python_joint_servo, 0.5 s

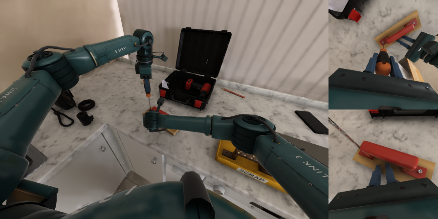R joints 71 -7 -100 72 -149 71 89, 530 136 34, 67 9 -74, 11 -99 -1, 14. L joints 94 26 -88 61 -89 95 -39, 592 197 196, 0 1 -100, -96 -29 0, 32. Torso joints 492. Base. Head 11 43. Camera 110 16 515, 72 15 -68, 20 -98 0
right.servo_j([1.245, -0.130, -1.745, 1.263, -2.606, 1.244, 1.556])
right.gripper.move(0.014)
left.servo_j([1.641, 0.461, -1.540, 1.067, -1.557, 1.664, -0.673])
left.gripper.move(0.032)
torso.move(0.492)
base.move(0.000, 0.000, 0.000)
head.move(0.200, 0.749)

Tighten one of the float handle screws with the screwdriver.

right.servo_j([1.237, -0.131, -1.747, 1.252, -2.599, 1.233, 1.552])
left.servo_j([1.636, 0.451, -1.531, 1.041, -1.545, 1.673, 0.521])
left.gripper.move(0.000)
